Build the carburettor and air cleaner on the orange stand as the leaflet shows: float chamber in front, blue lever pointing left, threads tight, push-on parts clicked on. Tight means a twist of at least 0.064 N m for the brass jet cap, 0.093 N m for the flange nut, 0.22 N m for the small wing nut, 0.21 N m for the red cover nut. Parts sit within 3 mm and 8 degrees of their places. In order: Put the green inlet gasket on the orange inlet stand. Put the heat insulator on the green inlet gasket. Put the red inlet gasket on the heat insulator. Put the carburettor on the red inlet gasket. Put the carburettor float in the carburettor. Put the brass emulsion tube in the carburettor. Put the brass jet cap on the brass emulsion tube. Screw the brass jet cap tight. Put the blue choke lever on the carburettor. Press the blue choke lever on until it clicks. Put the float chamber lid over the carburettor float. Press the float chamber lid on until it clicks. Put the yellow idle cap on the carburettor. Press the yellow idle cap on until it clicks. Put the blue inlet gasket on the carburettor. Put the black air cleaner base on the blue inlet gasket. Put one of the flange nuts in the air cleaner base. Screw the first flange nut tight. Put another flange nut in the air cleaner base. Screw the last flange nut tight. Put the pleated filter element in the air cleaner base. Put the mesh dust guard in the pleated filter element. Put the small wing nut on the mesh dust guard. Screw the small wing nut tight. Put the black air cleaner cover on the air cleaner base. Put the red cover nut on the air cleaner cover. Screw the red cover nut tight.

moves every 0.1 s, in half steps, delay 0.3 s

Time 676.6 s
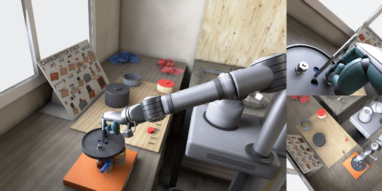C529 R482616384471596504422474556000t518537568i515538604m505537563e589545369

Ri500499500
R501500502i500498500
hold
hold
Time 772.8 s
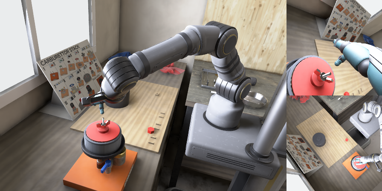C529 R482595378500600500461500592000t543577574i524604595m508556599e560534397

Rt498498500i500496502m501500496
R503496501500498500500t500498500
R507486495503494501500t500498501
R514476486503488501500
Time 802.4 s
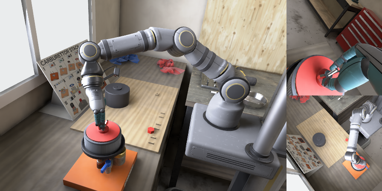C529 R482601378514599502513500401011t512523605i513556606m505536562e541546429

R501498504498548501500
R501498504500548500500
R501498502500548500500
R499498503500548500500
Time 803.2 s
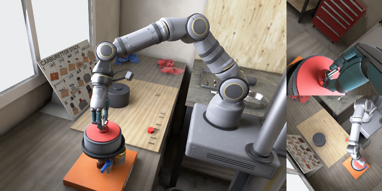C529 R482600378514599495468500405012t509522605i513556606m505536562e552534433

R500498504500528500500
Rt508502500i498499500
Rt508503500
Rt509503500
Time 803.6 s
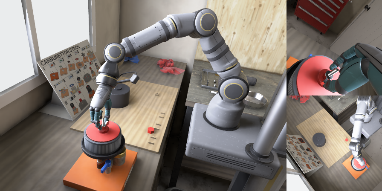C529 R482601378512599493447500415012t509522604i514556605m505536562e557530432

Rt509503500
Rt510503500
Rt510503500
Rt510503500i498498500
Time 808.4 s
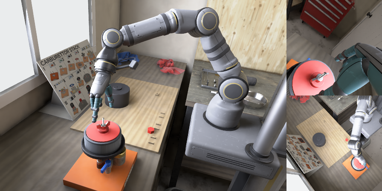C529 R482590381512599494456500410050t513496603i513582605m505536562e557529433

R503534640503526503500t500506498i500497501m500500499
R504536642503526503500t500501497i500498497m500500501
R502538643503526503500t500501500i500498500m500501500
R502538643503526503500t500504500i500496500m500500498
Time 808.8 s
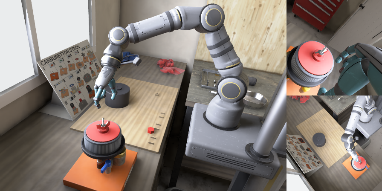C529 R482593398509599494446500416039t513504598i513575599m505536562e563526437

R503540645503528503500t500499499i500501499m499500500
R503538645504528505500m500500501
R504538642504528505500
R504538642506526504500
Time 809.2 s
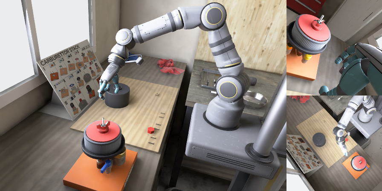C529 R482599420507600494435500424034t513508597i513571598m505537561e567525442

R504538642505526502500
R503540645505526502500
R502540643505528502500
R502540643505528502500
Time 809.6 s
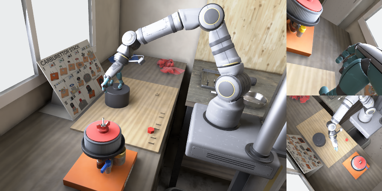C529 R483605442504600495424500435038t513505595i513573596m505537563e569527448

R503540640505528502500
R503540639505526502500
R503542628503524503500
R503542613503522503500
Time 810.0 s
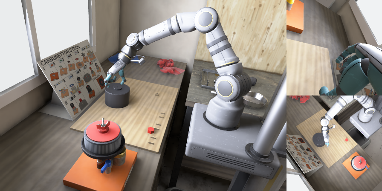C529 R483611464502600497415500447038t513505595i513574596m505537563e568531455

R503542585503518503500
R503538561503514501500
R500528534
hold
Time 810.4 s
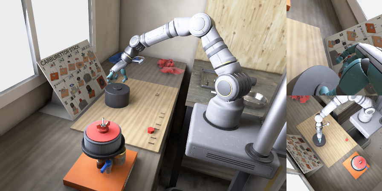C529 R483618484500600498409500458038t513505595i513574596m505537563e567537462

R500506504502502499500
hold
hold
R500498500
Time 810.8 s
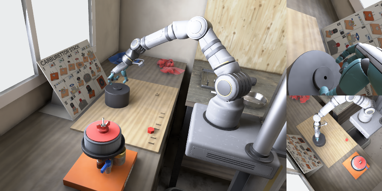C529 R483622490500600499407500462038t513505595i513574596m505537563e566541466

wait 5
R500502500
R500506500
R500510500
R500514500
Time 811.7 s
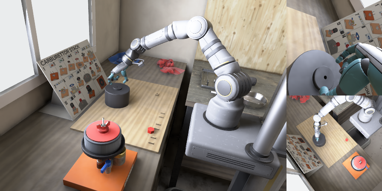C529 R483622490500600500407500463038t513505595i513574596m505537563e566541465

R500516500
R500516500
R500516500
R500516500
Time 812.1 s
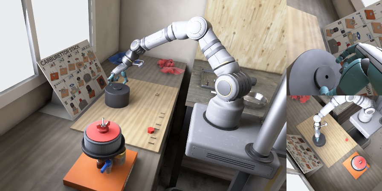C529 R483623490500600500407500462038t513505595i513574596m505537563e566541466

R500516500
R500516500
R500514500
R500514500
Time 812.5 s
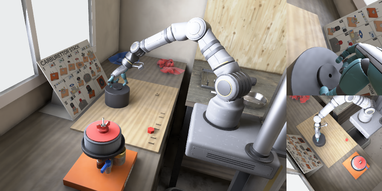C529 R483626490500600500407500463038t513505595i513574596m505537563e565542466

R500514500
R500512500
R500498500
R500498500
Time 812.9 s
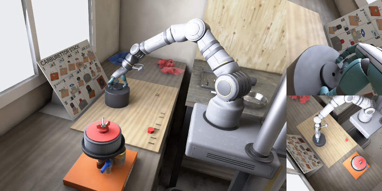C529 R483628490500600500407500463038t513505595i513573596m505537563e565543467

hold
hold
hold
hold
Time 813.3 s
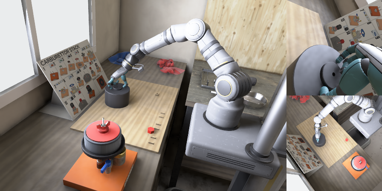C529 R483628490500600500407500463038t513505595i513573596m505537563e565543467

Rt500504496i500495495
Rt500505496
Ri500496496
Rt500505498i500496499
Ri500495500
Rt500504499
Rt500503500i500495500
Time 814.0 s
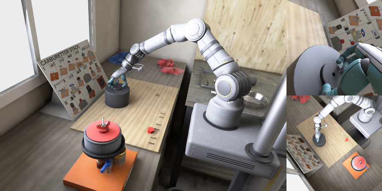C529 R483628490500600500407500463031t513510591i513568591m505537563e565543467

Rt500502500i500498500
R500502500t500504500i501496499m500500498
Rt500506499i501494498m500500497
hold
Rm500500497
Ri501493498
Rt500506499m500500497
hold
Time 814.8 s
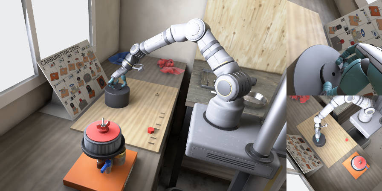C529 R483628490500600500407500463027t513512591i513565592m505537559e565543467

hold
Rm500500498
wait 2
Rt500504499i500496499
Rt500501500i500499500m500500501
Rt499499500i500501500
Rt499498500i500502500
R500502500t499497500i500503500
Rt500496501i500503500
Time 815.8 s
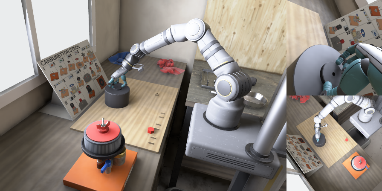C529 R483628490500600500407500463027t513512591i513566592m505537555e565543467

Rt501498500i500503500m500500501
Rm500500503
Rm500500505
hold
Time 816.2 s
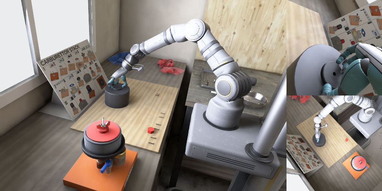C529 R483629490500600500407500463032t512509591i513569592m505537556e565543467

Rm500500503
hold
Rm500500501
hold
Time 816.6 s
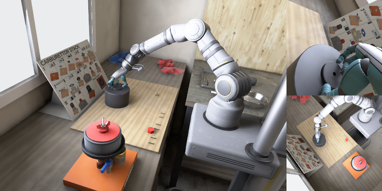C529 R483629490500600500407500463033t513508591i513570592m505537561e565543467

hold
R500500500
R500504500
R500506500
R500508500
R500506500
R500506500
R500508500t499500500
R500500500i499499500
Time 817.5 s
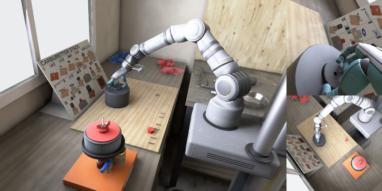C529 R483629490500600500407500463033t513508591i513570592m505537562e565544467

hold
hold
hold
Rt500501500
hold
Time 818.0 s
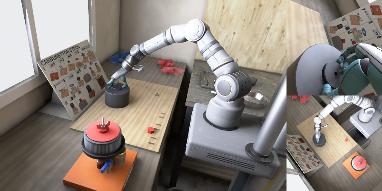C529 R483629489500600500407500463032t513509591i513570591m505537562e565544467

Rt501505500i501496500
Ri501495500
Rt500502500
R498502501
Rt500503499i500496499m500500499
Rt500506499i500494499m500500497
hold
Rt500506499i501493499m500500497
Rm500500497
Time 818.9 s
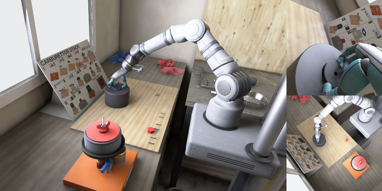C529 R483629490500600500407500463028t513511591i513566591m505537561e565544468

hold
R500502500
Rm500500498
hold
hold
Rm500500498
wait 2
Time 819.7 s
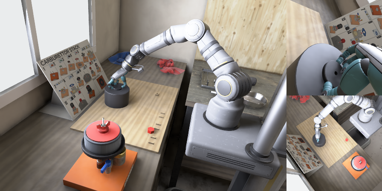C529 R483630490500600500407500463027t513512591i513566591m505537555e565544468

R500494500m500501499
R500488500
R500482500
R500478500
R500480500
R500484500
hold
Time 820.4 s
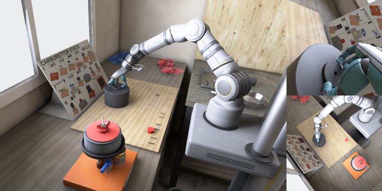C529 R483629490500600500407500463027t513512591i513566592m505538553e565543467

hold
hold
hold
hold
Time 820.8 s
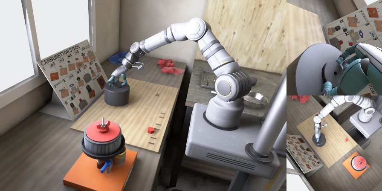C529 R483626490500600500407500463027t513512591i513566592m505538553e565542467

hold
hold
hold
hold
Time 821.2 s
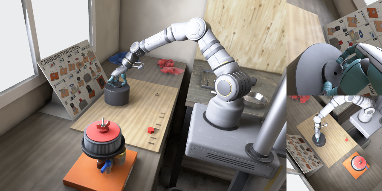C529 R483626490500600500407500463027t513512591i513566592m505538553e566542466

hold
hold
hold
hold
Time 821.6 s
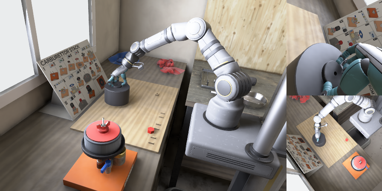C529 R483626490500600500407500463027t513512591i513566592m505538553e566542466

hold
hold
hold
hold
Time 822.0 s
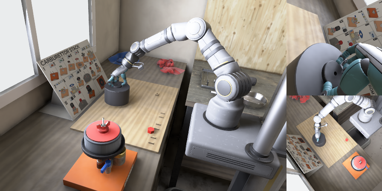C529 R483626490500600500407500463027t513512591i513566592m505538553e565542467

hold
hold
R500484500
R500470496
R501454480
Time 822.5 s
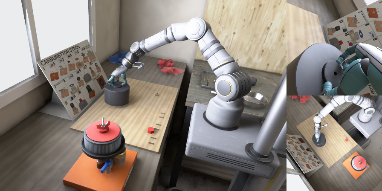C529 R483626490500600500407500463027t513512591i513566592m505538553e565542467

R500446461
R500442440500498500500
R500442423
R499442410
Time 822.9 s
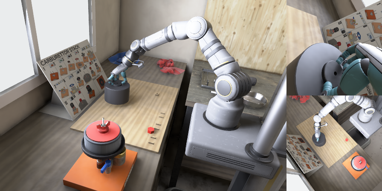C529 R483623489500600500407500463027t513512591i513566592m505538553e566540465

R498442402500498500500
R499444397
R500444395500496500500
R500446395
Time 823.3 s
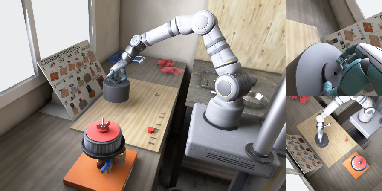C529 R483614479500600500408500462027t513512591i513566592m505538553e569533459

R499446393
R500446395499498498500
R500448395
R500446395499496498500
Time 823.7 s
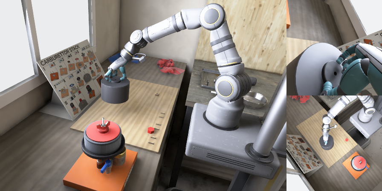C529 R483605462500600501408500461027t513512591i513566592m505538553e572526449

R498446396
R498446396
R499446397500498500500
R500446397500498500500
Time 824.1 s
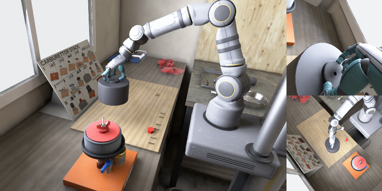C529 R483597446501600501408501460027t513512591i513566592m505538553e575521440

R500446395
R500446395500498500500
R498446396500496500500
R499446397
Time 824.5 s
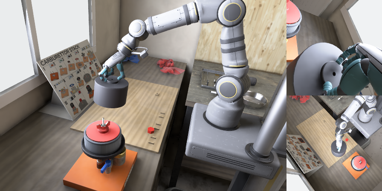C529 R483589430501600501409501459027t513512591i513566592m505538553e579519433

R499446397
R498446396
R498446396500498500500
R500450395
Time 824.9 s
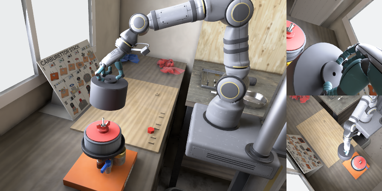C529 R482581413501600501410501457027t513512591i513566592m505538553e581517428

R499454393
R498468391498496501500
R498486396
R498520419
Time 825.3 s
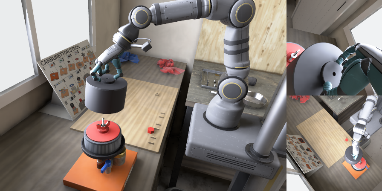C529 R482573397501600501410502456027t513512591i513566592m505538553e580517426

R501552448
R501570476
R502572493500500500500t501505499
R500560500
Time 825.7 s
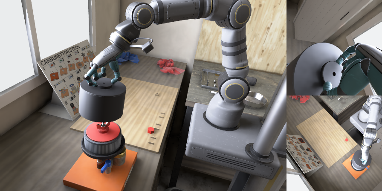C529 R482570380501600501411501455027t513512591i513566592m505538553e576519424

R501548502
hold
R501514502
hold
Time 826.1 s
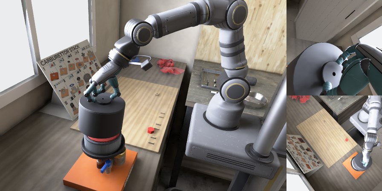C529 R482581377501600501411501455027t514512591i513565592m505538553e574519423

hold
hold
hold
hold
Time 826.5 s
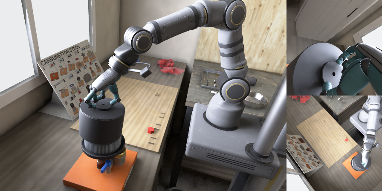C529 R482585377501600501411501455027t514512591i513565592m505538553e573520423

hold
R500498504
hold
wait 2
R501498502501500497500
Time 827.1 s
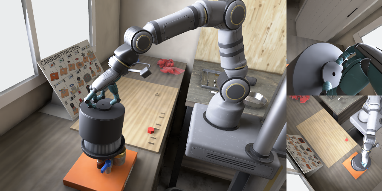C529 R482585377501600501411501455027t514512591i513565592m505538553e573520423

R501498502502500495500
R499498503503500492500
R499498503505500490500
R498500501505500490500
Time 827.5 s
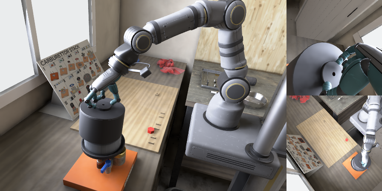C529 R482585377501600501411502455027t514512591i513565592m505538553e573520424

R498500501505500490500
R499504503505500490500
R499508503503500492500
R501512502
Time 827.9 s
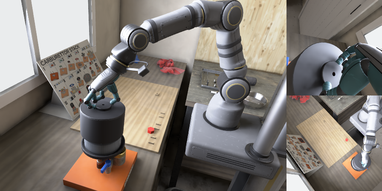C529 R482585377507600503411508455027t514512591i513565592m505538553e571521423

R501516502
R501520502
R501522502
R499522503
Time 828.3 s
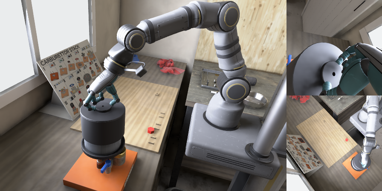C529 R482586377511599505411512455027t514512591i513565592m505538553e568522423

R501520502
R501516502
R501512502
R499508503
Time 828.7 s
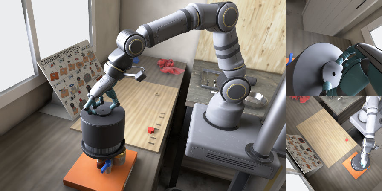C529 R482590377511599505411512455027t514512591i513565592m505538553e568522423

R499506503
hold
hold
hold
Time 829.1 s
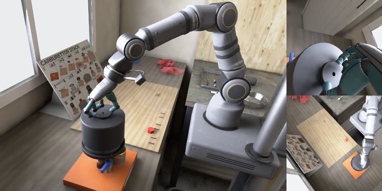C529 R482592377511599505411512455027t514512591i513565592m505538553e567522423

hold
R501498502502500499500
R503500501504500500500
R503502501505500502500
R503504501506500504500
R501504502506500504500
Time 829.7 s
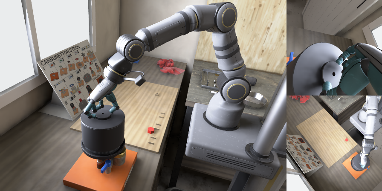C529 R482593377511599505411512455027t514512591i513565592m505538553e567523423

R501506502
R501508502
R501510502
R501510502
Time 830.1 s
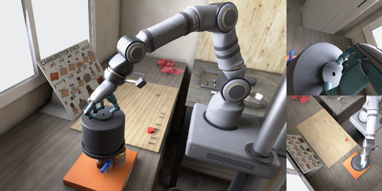C529 R482593377510599509411512455027t514512591i513565592m505538553e567522422

R501510502
R501510502
R499510503
R499510503t499505498i501494498
